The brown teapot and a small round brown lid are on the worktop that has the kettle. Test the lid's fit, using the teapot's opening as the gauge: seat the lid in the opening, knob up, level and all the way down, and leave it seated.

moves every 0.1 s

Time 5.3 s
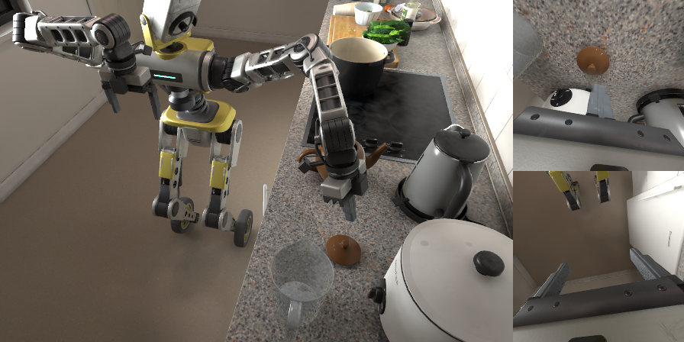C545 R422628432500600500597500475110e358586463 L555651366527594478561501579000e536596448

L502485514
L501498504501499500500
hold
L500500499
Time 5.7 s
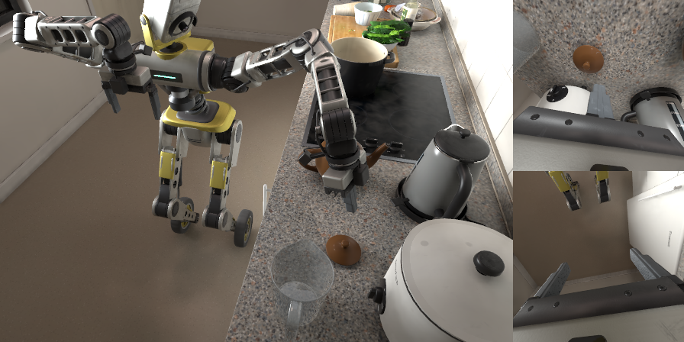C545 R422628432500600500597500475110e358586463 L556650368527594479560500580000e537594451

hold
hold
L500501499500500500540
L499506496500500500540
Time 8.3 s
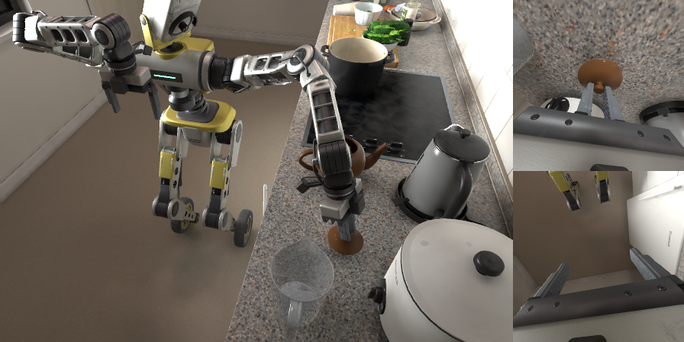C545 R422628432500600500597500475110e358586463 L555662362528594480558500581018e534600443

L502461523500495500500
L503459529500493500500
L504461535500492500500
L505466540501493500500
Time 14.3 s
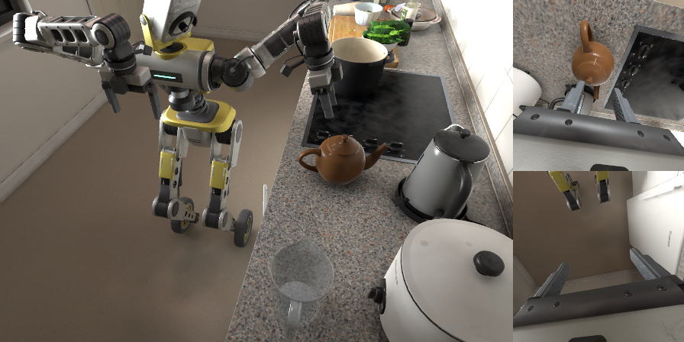C545 R422628432500600500597500475110e358586463 L551627434532594490529500596050e546591508

hold
hold
hold
hold
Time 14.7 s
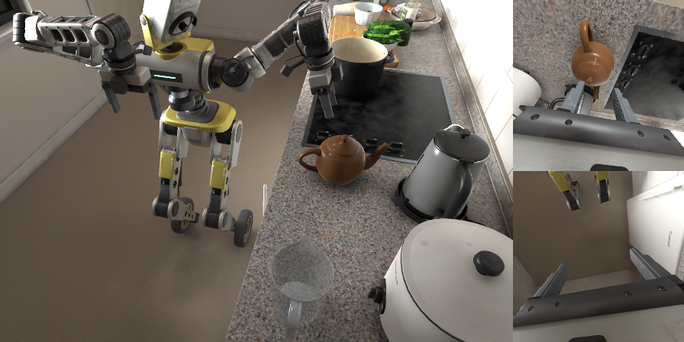C545 R422628432500600500597500475110e358586463 L551627434532594490529500596050e546591508

done
